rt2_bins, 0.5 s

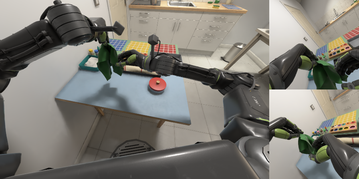R 480 14 256, 11 95 -31, 99 -12 -1, 30, tips 15 24 125, 21 70 126, 4 69 126, -12 70 122, -28 72 109. L 536 60 325, 49 -6 -87, -86 11 -50, 0, tips 12 -40 124, 21 -50 125, 2 -50 125, -13 -47 121, -28 -49 109. Base. Camera 97 -11 517, 60 -9 -79, -14 -99 0

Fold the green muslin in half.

0 128 138 127 128 128 128 174 128 128 128 128 128 128 128 128 128 128 128 128 128 128 128 128 128 128 128 128 128 255 128 128 128 128 128 128 128 128 128 128 128 128 128 128 128 128 128 128
